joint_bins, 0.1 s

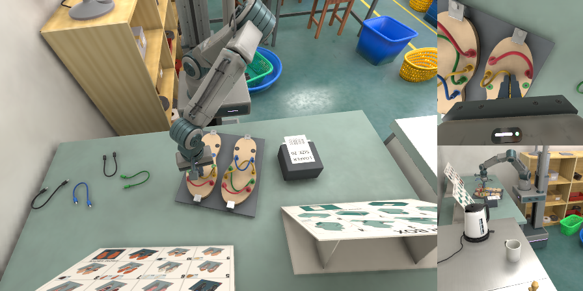R joints -46 47 -70 110 52 62 -55, 529 -26 852, 1 1 -100, 14 -99 -1, 3. Torso joints 423. Camera 884 64 1516, -57 -2 -82, 8 99 -8

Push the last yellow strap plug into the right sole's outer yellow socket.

128 128 128 128 128 128 128 0 128
